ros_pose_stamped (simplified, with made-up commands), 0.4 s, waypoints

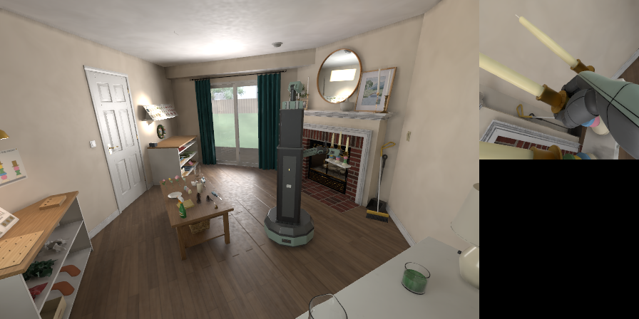R 249 -516 262, 88 -47 -9, -48 -85 -22, 0, tips 18 52 146, 29 68 149, 8 66 147, -14 52 67. Base. Camera -2177 -119 853, 91 30 -29, 30 -95 -4
pose: {position: {x: 0.2491, y: -0.5156, z: 0.2623}, orientation: {x: 0.692, y: -0.259, z: 0.668, w: 0.090}}
gripper: {position: 0.0000}
thumb: {thumb_x: 0.0178, thumb_y: 0.0523, thumb_z: 0.1458}
index: {index_x: 0.0293, index_y: 0.0679, index_z: 0.1485}
middle: {middle_x: 0.0077, middle_y: 0.0658, middle_z: 0.1474}
ring: {ring_x: -0.0140, ring_y: 0.0522, ring_z: 0.0673}
base: {forward: 0.0000, left: 0.0000, turn_left: 0.000}

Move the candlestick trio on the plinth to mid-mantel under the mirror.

pose: {position: {x: 0.2478, y: -0.5137, z: 0.2665}, orientation: {x: 0.691, y: -0.260, z: 0.667, w: 0.094}}
thumb: {thumb_x: 0.0212, thumb_y: 0.0652, thumb_z: 0.1409}
index: {index_x: 0.0287, index_y: 0.0606, index_z: 0.1456}
middle: {middle_x: 0.0071, middle_y: 0.0603, middle_z: 0.1449}
ring: {ring_x: -0.0142, ring_y: 0.0518, ring_z: 0.0668}
base: {forward: 0.0036, left: 0.0000, turn_left: 0.003}
